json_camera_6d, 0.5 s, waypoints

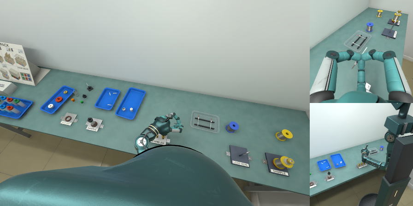R 138 114 716, 87 0 49, 5 99 -10, 0, tips 0 -9 136, 7 4 137, -7 4 137. Base. Camera 817, 0 -55 -84
{"arm": {"position": [0.138, 0.114, 0.716], "rotation": [0.490, -0.111, -0.865, 0.051, 0.994, -0.099], "gripper": 0.000, "thumb": [0.000, -0.009, 0.136], "index": [0.007, 0.004, 0.137], "middle": [-0.007, 0.004, 0.137]}, "base": [0.000, 0.000, 0.000]}

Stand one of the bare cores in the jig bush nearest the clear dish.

{"arm": {"position": [0.057, 0.146, 0.709], "rotation": [0.106, -0.473, -0.875, 0.369, 0.836, -0.407], "gripper": 0.000, "thumb": [0.000, -0.004, 0.133], "index": [0.001, 0.001, 0.132], "middle": [-0.001, 0.000, 0.132]}, "base": [0.000, 0.000, 0.000]}
